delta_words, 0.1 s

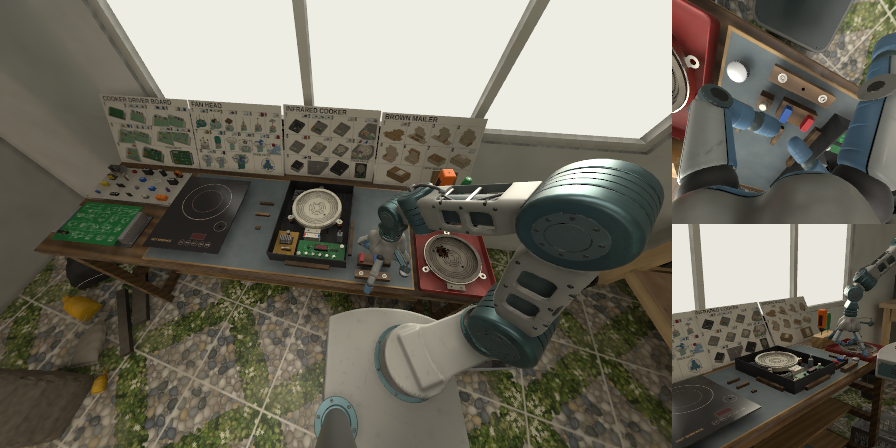R 146 658 331, 2 100 7, -90 -1 43, 19, tips 0 -19 127, 124 0 138, 0 19 127, -124 0 138. Base. Head 3 55. Camera 760, 0 82 57, 100 0 0

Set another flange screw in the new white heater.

R right 18 down 33 near 25 ccw 2 tipright 1 open 1t500499500i499500501m500501500r500500500 E500500
